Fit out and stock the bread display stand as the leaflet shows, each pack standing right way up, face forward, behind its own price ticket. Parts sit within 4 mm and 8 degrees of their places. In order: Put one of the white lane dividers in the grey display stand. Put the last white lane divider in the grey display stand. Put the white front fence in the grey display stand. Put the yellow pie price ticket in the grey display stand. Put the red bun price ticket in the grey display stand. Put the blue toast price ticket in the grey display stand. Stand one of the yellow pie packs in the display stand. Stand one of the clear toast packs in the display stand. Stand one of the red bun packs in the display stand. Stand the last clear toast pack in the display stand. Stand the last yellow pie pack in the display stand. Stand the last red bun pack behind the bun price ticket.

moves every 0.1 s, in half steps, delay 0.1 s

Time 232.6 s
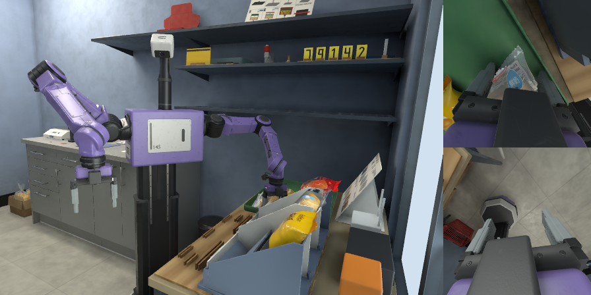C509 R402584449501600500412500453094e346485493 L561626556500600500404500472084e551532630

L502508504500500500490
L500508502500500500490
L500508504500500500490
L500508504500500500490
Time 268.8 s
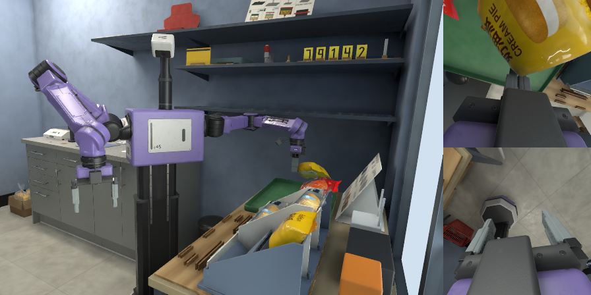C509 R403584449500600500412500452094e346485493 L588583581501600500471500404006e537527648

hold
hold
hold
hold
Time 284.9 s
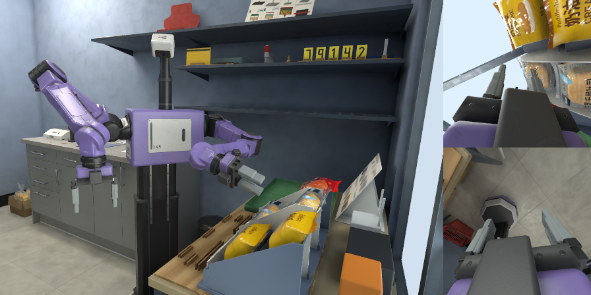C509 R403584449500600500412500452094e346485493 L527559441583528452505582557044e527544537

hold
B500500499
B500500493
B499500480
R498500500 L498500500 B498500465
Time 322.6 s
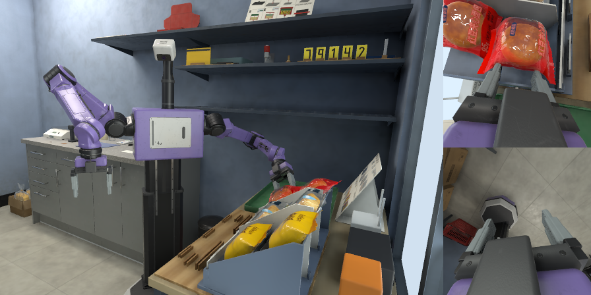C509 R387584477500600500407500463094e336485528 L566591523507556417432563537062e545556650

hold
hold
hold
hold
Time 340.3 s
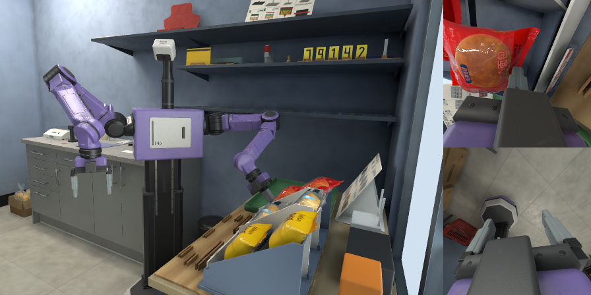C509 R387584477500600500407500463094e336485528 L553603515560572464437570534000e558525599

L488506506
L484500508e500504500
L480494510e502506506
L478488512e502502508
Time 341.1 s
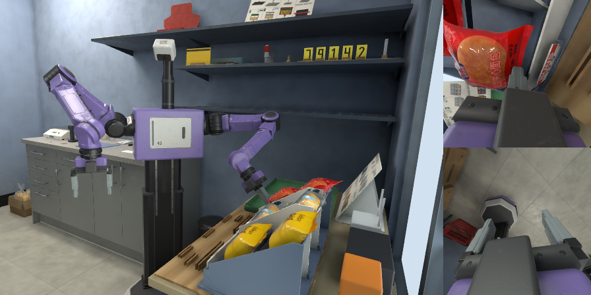C509 R387584477500600500407500463094e336485528 L547601518560572464437570534000e558525600

L471448539
L483438546
L493430554
L499432554
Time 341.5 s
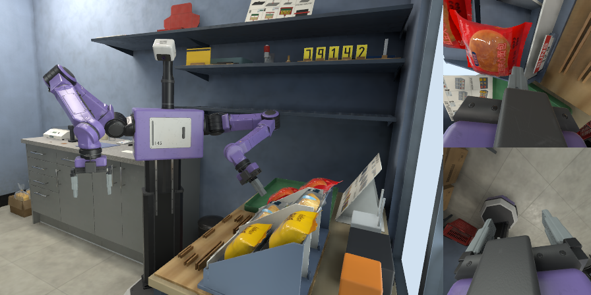C509 R387584477500600500407500463094e336485528 L542593524559572464437570534000e558523605

L501440548
L503460532
hold
hold
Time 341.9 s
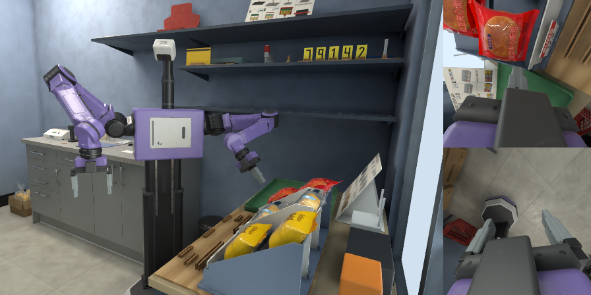C509 R387584477500600500407500463094e336485528 L542583532559572464436570534000e559524617

hold
L500500500
hold
L506492506502500504540
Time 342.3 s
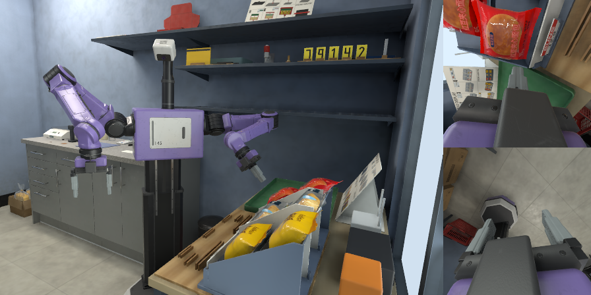C509 R387584477500600500407500463094e336485528 L542583533560572464437570534000e559524618

L518480516506500510540
L535462529512500520540
L549446543517500528540
L557434553519500534540
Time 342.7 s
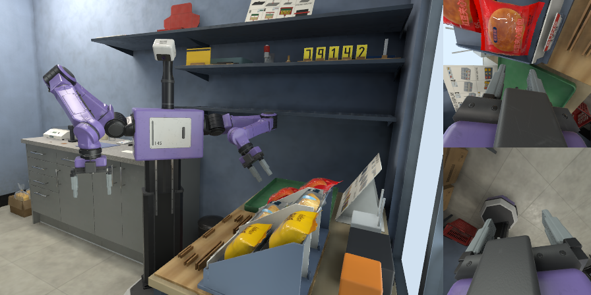C509 R387584477500600500407500463094e336485528 L546579536555577467432564537058e559526623

L561430557521500538520
L555434551521500536500
L545444541517500530500
L531460527512500520500
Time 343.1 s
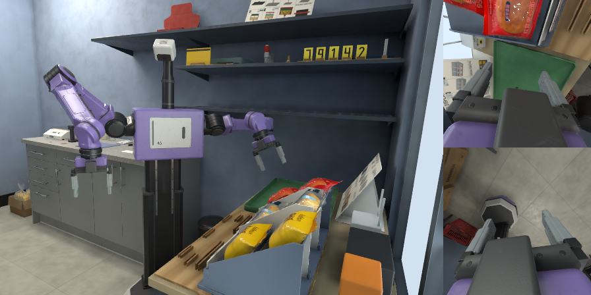C509 R387584477500600500407500463094e336485528 L555568544538589477422545543093e556533636

L518478516
L508490508504500504500
hold
hold
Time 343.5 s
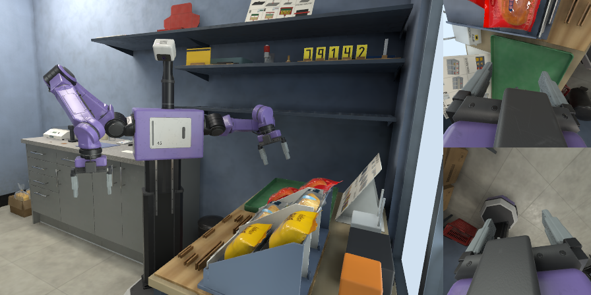C509 R387584477500600500407500463094e336485528 L558564547532593480419538545093e556534638

hold
hold
hold
hold
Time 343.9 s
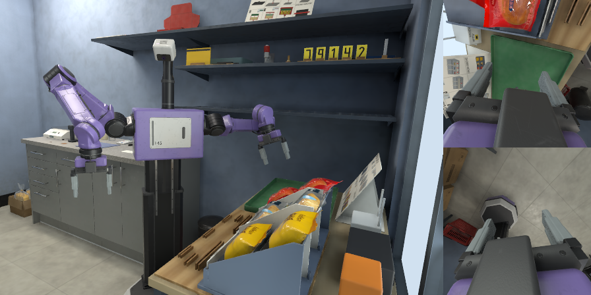C509 R387584477500600500407500463094e336485528 L559564547532593481419538545093e556533638

hold
hold
hold
hold
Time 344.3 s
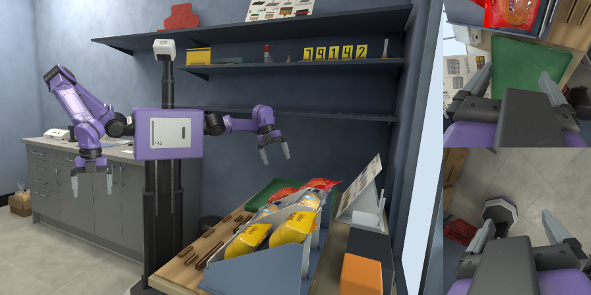C509 R387584477500600500407500463094e336485528 L559564547532593481419538545093e556533638

done
